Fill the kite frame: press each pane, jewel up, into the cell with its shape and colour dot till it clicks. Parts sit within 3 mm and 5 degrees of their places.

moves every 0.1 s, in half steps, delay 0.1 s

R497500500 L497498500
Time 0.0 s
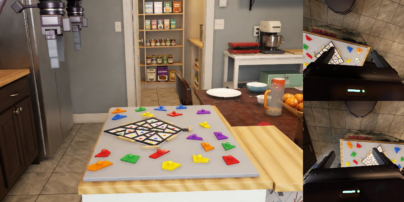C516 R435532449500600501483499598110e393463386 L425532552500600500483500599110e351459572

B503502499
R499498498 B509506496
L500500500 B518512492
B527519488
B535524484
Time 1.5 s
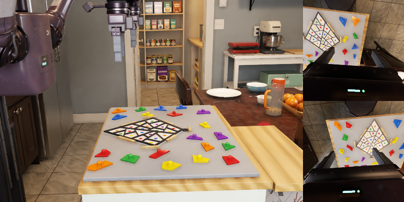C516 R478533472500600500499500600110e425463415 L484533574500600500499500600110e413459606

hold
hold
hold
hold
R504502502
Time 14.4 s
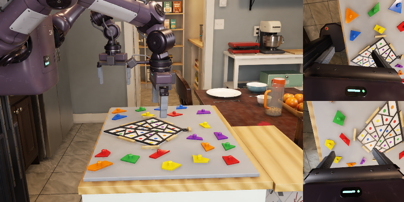C516 R506573466497600508482492598110e447481420 L461570549500600500598500482110e429472611

R507488475488502495500e499482520
R506488479490502495500e499488514
R502492487e502494511
R499496493497500500500
R497498497
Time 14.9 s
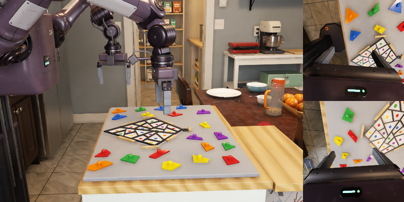C516 R508570462500600500483500599110e446477422 L461570549500600500598500482110e429472611

hold
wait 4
R494498500
hold
hold
hold
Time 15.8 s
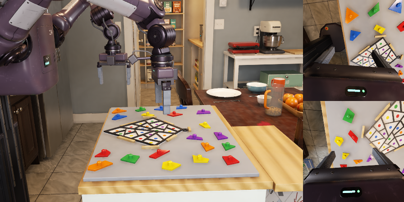C516 R507570461500600500483500599110e446477422 L461570549500600500598500482110e429472611

R498530501500500500460e516528494 L497530500500500500460e525528504
R498562501500500500460e528558483 L497562500500500500460e546550504
R500584500500500500460e529566485 L500582500500500500460e554562503
R502588499e528564489 L500588500e551558498
R497582500e523560493 L497582500500500500460
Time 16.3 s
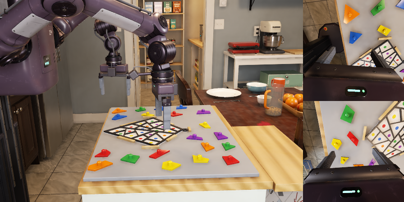C516 R508587462499600500483500599099e452490419 L461587549500600500598500482090e440484612

R494568500500500497460 L494568500499500498460e533544492
R494538500500500497460 L494538500499500498460e518532500
R497510500500500500460 L496510501500500500465e507514502
R498498501500500500471 Le503504500
hold
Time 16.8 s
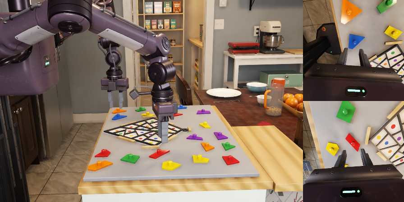C516 R508597462500600500483500599027e454496419 L460597549499600500598501482026e444490611

hold
hold
hold
R490512498e502518493 L501512507
R482524497e502534485 L502526514e503526513
R480532496 L502532517e503540519
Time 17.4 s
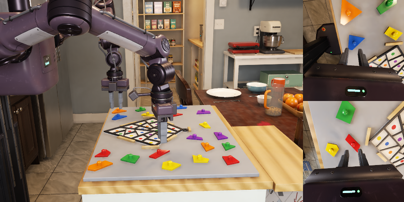C516 R506599461500600500483500599027e454500417 L461599550499600500598501482026e444493612

R486530496 L502530514
R490528498 L501530510
R492526499 L500528506e507528505
R494524500 L497522503e505532509
R497518500 L497516500e505524503
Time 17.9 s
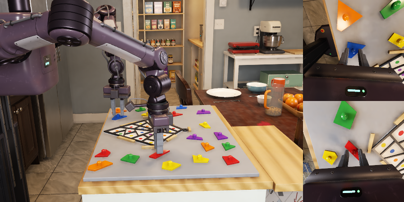C516 R504608461500600500483500599027e455504416 L461607553499600500598501482026e445501615

R499512498 L497512500
R497508500 L497510500
R497508500
hold
hold
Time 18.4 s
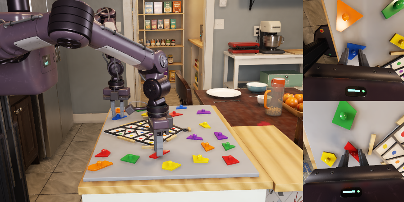C516 R504609461501600500483500599027e455505416 L462608553500600500598500482026e446503615

R497502500 L497502500
R497496500500500500496 L497496500500500500496
hold
L497496500
hold
R497496500
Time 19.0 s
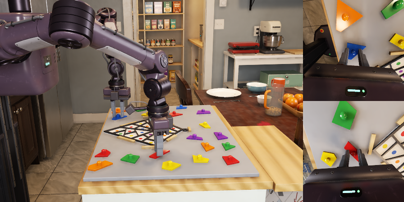C516 R504608461500600500483500599023e455504416 L462608553500600500598500482022e445503615

R499498498500500500477 L497498500500500500477
hold
R497500500 L499500498
hold
hold
hold
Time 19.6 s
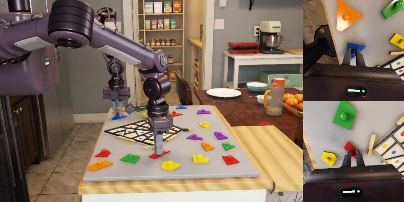C516 R504608461500600500483500599013e455504416 L462608553500600500598500482013e445502615

R497478500
R500456506500496500500
R508446533500474500500 L498500501
R517448565500450500500
R525462590500432500500e533470586
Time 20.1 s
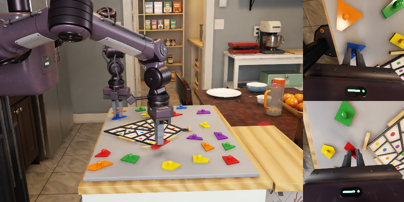C516 R506598468501600500464500593013e456499420 L462608553500600500598500482013e445503615

R530478604500422500500
R532490613500414500500
R532498615500412500500
R531504611500412497500
R531510605500416497500
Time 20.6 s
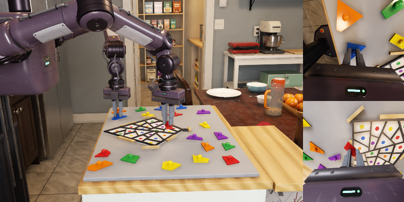C516 R515596498500600500408500539013e463497451 L462608553500600500598500482013e445502615

R528516593502428499500e504538611
R521518575502440499500e501554592
R509512540502466499500
R501504510
R499498496
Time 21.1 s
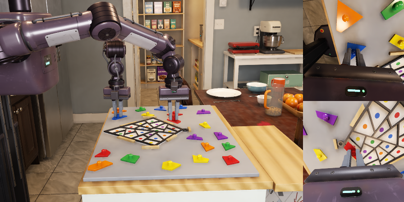C516 R520599515500600500400500496013e464504469 L462608553500600500598500482013e445502615

R498498494500500500500
hold
hold
hold
hold
R496498495
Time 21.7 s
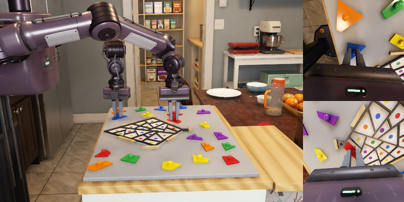C516 R521599515500600500400500496013e464504469 L462608553500600500598500482013e445502615

hold
R496498495
hold
hold
hold
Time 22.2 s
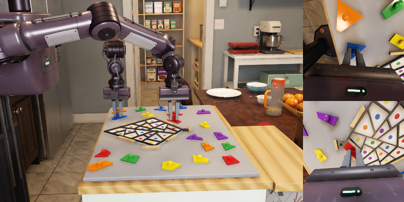C516 R520599514500600500400500496013e464504469 L462608553500600500598500482013e445502615

R497512500
R497524500e504532507
R497526500e504534507
R497520497e501522510
R497516497e499518511
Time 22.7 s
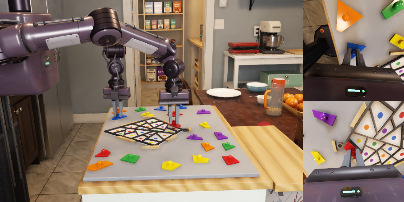C516 R520605515499600500400500496013e464509470 L462608553500600500598500482013e445502615

R496514498
R496516498
R497516497
R497518497
R497520497500498500510
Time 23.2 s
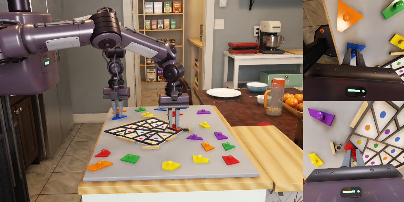C516 R520607515500600501400500496013e464511470 L461608553500600500598500482013e445502615

R497510497500498500508
R497496497
R497494497
hold
hold
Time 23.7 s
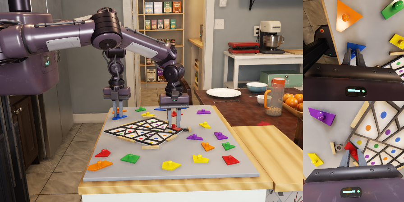C516 R521607515500600501400500495021e464511470 L462608553500600500598500482013e445502615

hold
hold
hold
R497476497 L496478498
R493454492 L499456493500498500500
R471446470500502500500 L513448473500486500500
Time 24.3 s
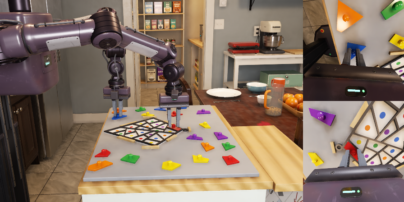C516 R521604515500600501400500495021e464508468 L462605553500600500598500482013e444500616

R446452444500502500506 L529452451500472500500
R431464422 L543464430500462500500
R422476411e486466387 L551478418500454500500
R413484406500502503500e475472386 L554486413500450500500
R406488402498504501500e465480384 L557490410500448500500e547502411
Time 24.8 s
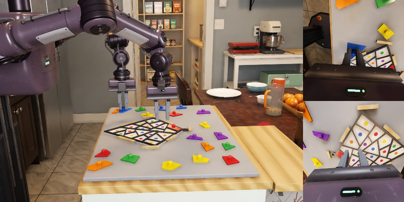C516 R504594497501600501400501496027e461496437 L472595537500600500599500515013e454498600

R402492397e454488381 L560494408500444500500e543508404
R399496394501502502500e444496384 L560496405500444497500e535516400
R399502394500502503500e432504389 L560502405500444497500e528510398
R403506399e427510399 L558506409499446498500e518508393
R410510406498502501500e422518409 L556510416499450498500e512518399
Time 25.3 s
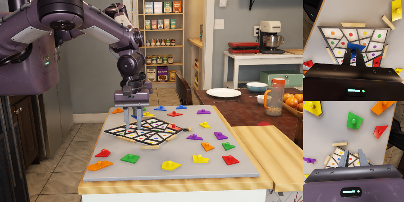C516 R478592469501600501400501498027e443495405 L489595511500600500577500563013e463500572

R416512414e419524420 L550514424499452498500
R425514427500502503500 L544516435499458498500
R439514442 L536516447499466498500
R464510468 L520510472499482498500
R486504491 L506502495499494498500
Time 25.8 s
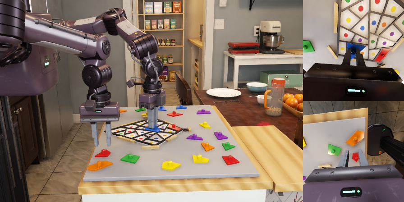C516 R459596448500600501400500500027e423503388 L502599491499600500547500588013e463507551

hold
hold
hold
hold
hold
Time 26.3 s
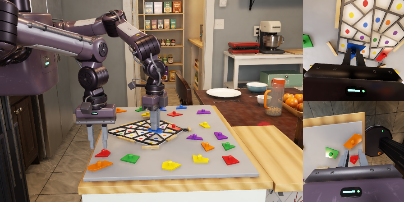C516 R459596448499600501400499500027e424503388 L502599491500600499546501589013e463507552

R500498503
hold
hold
hold
hold
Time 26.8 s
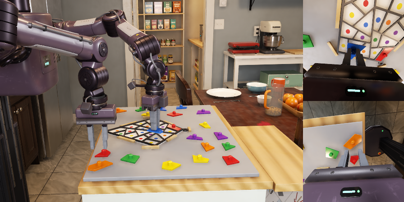C516 R459596448500600501400500500027e424503388 L502599491500600499547501588013e463507552

R498508494 L498512501
R498518489 L500524503
R498524489 L500526503
R499526490 L498522504
R498526491 L498516504
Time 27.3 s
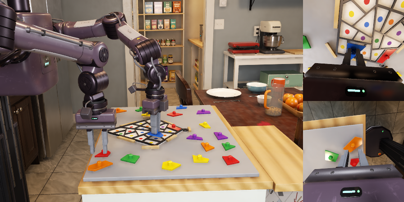C516 R459601445499600501400499500027e423505387 L503604491500600499547501588013e464510551

R498524494 L498512504
R497520497 L497514503
R497518500e504516499 L496518501
R498514501 L498518501
R501510502499500498473 L497522503500500500510
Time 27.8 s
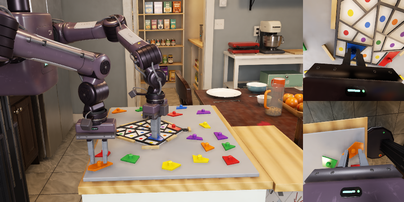C516 R458607444499600501400499500027e423509386 L503607492500600499546500589013e464512550

L497510503501500502508
R501502502 L498498501
R498500501 L498494501
hold
hold
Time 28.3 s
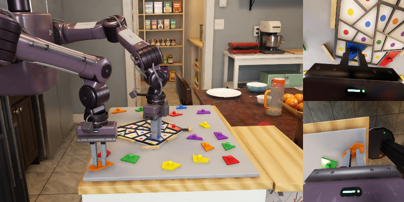C516 R459608444500600500400500500013e424509387 L503607491500600500546500589021e464512550

L495496504
hold
hold
hold
hold
hold
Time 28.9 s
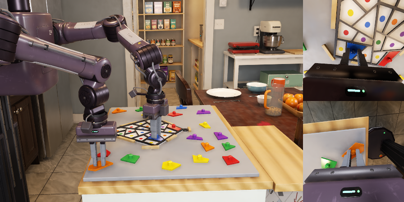C516 R459608444500600500400500500013e424509387 L503607492500600500546500589021e464512550

R498498504 L495498504
hold
R498498504
hold
L497498503
R496494501 L497494503
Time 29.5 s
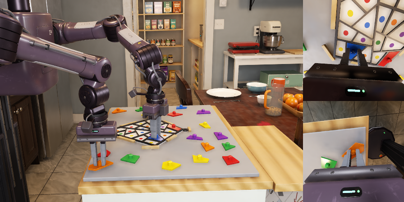C516 R459608444500600500400500500013e424509387 L503607492500600500546500589021e464512550

R496476501 L497476503
R498456504500498500500 L495458507499504498500
R502450520500478500500 L491452526500518500500e500464527
R502458538500454500500 L487456546500534500506e499454544
R502470551500440500500 L485468561500544500500
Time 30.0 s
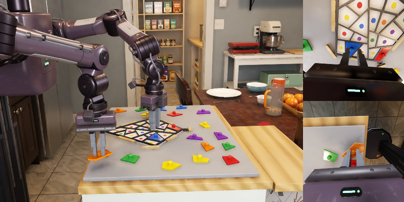C516 R459599448500600500402500482013e425505388 L501597496500600500558500581021e464504557

R502480557500432500500 L483480571500552500500
R503488561500422500500e555470545 L481486575500558500500
R504490565500416500500e558468551 L478488581501562502500
R504490568500412500500e557474556 L477488586501564502500
R504492571500410500500e556478560 L477490589500568500500
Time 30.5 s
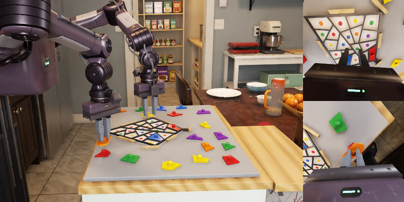C516 R461595465500600500441500419013e440497401 L497593518500600500593500538027e461494577

R504494574500406500500e554478567 L476492591498570501500
R504496577500404500500e551478573 L474494595500572500500
R504498577502404499500 L475496596500574500500
R504500574500402500500 L476498593500574500500e466494570
R505502573500404500500 L476500591500572500500e467514574
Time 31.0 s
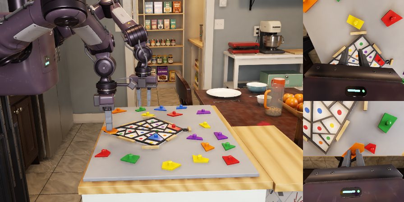C516 R462595485500600499529499404013e453492421 L490592543500600499595500470027e451488598

R505504573501406502500 L477504589501570502500e467528574
R504506568501410502500 L479506585501566502500e464530569
R503508564502416499500 L479506579500564500500e461518558
R503508558502422499500 L480508574500560500500e461520553
R504510553502426499500 L481508567502556499500e463522546
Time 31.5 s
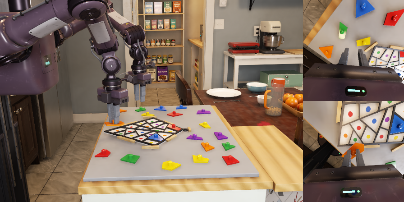C516 R464597504500600499590500457013e459489441 L485594567500600499560500420027e440494618

R504512547500434500500 L481510560502548499500
R502512538500446500500 L487510549500540500500
R500506521502470499500 L491506526501524502500
L497500505
hold
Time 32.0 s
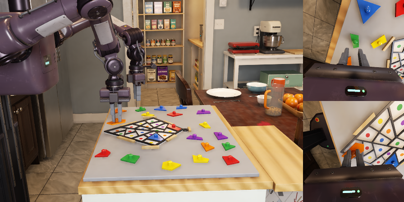C516 R465599513500600499600500495013e460489450 L482596578499600500533500406027e433497624

R498500494501500502500
hold
hold
R497498500499500498500
R499498498
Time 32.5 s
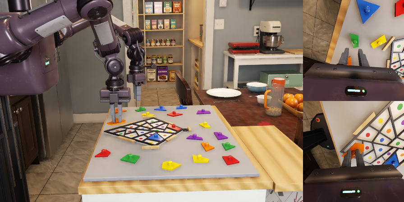C516 R465599513500600500600500495013e460489450 L482596577499600500534500406027e434497624

L499498496
L499496493
hold
hold
hold
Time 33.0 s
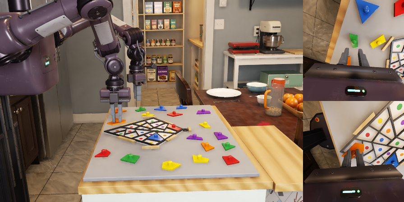C516 R465599513500600499600500495013e460489451 L483596577499600500534500406027e434497624

R496512498 L504510502
R494524500 L510520502
R496526498 L513524502e514526498
R497520497 L511526504
R499516498 L507526502
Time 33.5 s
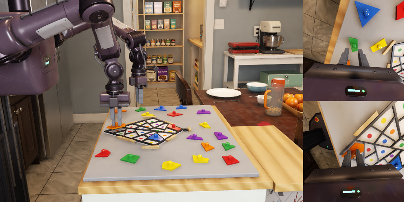C516 R465605513500600499600500495013e462492452 L485602578499600500534500406027e436501623

R496514498 L506522500e510520499
R496516498 L502520499e507524502
R499516498 L499518498e506518500
R499516498 L497514497
R499518498500500500510 L499508498500500500473
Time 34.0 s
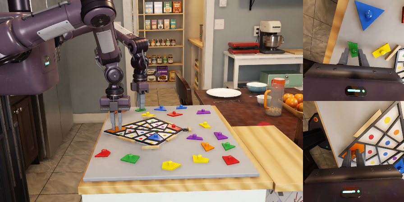C516 R464608513500600499600500495013e463494453 L486607578499600500534500406027e438505623

R499508498500500500508 L500506500
R499496498 L500504500
R499494498
hold
hold
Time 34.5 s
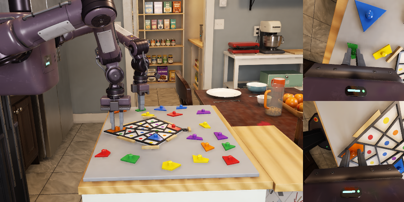C516 R465607513500600499600500495021e462494453 L487608578499600500534500406013e438506623

hold
hold
R499498498
hold
hold
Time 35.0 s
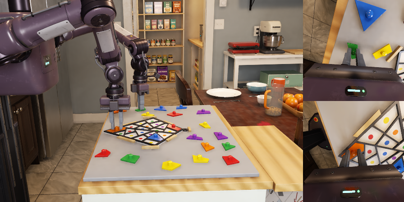C516 R464607513500600499600500495021e462494453 L486608578499600500534500406013e438506623

hold
hold
R499500496
R498500494
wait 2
R499498498
hold
R499486498 L499486498
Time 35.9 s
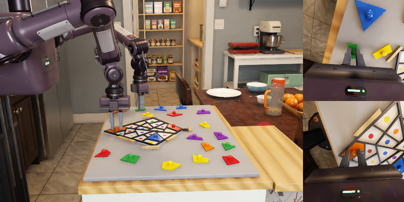C516 R464607513500600499600500495021e462494452 L486608578499600500534500406013e438506623

R499466498 L499464498
R500452484501504502500e487468477 L501450483500488500500
R504450459503510500500 L507450457502464499500
R511458437504518499506 L513458433502442499500
R515470423504522499500 L518472418500428500500
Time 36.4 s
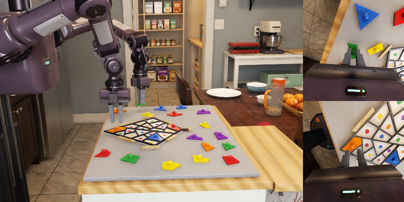C516 R465597507500600501599500490021e458486441 L488598572500600500551500414013e441502620

R518480415503524500500 L523484408500420500500e555494438
R520486411504528499500 L525488404500412500500e557484423
R517490408504528499500 L525490401500408500500e555494420
R518492402504528499500 L522494395500404500500e552498414
R519496403506530498500e451524408 L522500395500404500500e546504409
